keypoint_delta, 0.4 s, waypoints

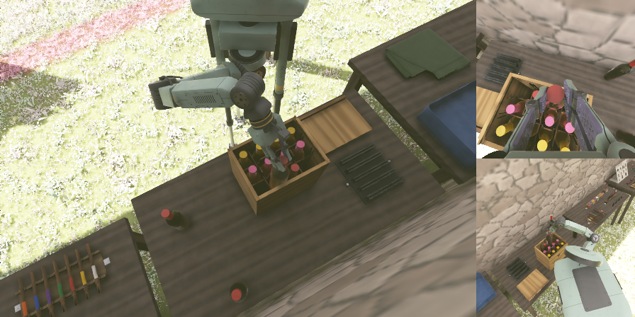R 86 725 298, 39 83 -41, -73 0 -69, 29. Base. Camera 1860, -6 92 39, 100 6 0

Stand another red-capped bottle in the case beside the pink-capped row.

R500588500478502482520501521 B500500500
